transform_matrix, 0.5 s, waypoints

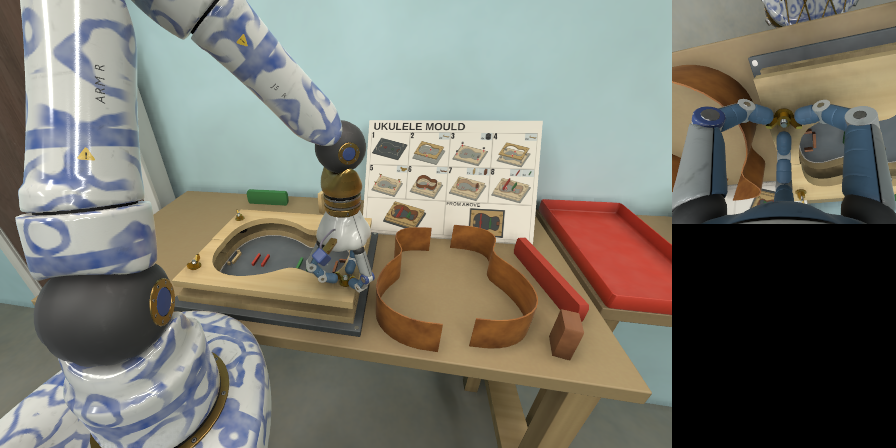R 325 -186 73, 0 0 -100, 65 76 0, 28, tips 0 -22 133, 19 11 133, -19 11 133. Base. Camera -117 -280 463, 84 20 -51, 21 -98 -4
matrix: -0.764 0.646 -0.003 0.325 0.646 0.764 -0.002 -0.186 0.001 -0.003 -1.000 0.073; gripper: 0.028; thumb: 0.000 -0.022 0.133; index: 0.019 0.011 0.133; middle: -0.019 0.011 0.133
base: 0.000 0.000 0.000

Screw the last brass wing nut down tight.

matrix: -0.365 0.931 -0.001 0.325 0.931 0.365 0.003 -0.186 0.003 0.000 -1.000 0.069; gripper: 0.002; thumb: 0.000 -0.016 0.133; index: 0.011 0.007 0.133; middle: -0.011 0.007 0.133
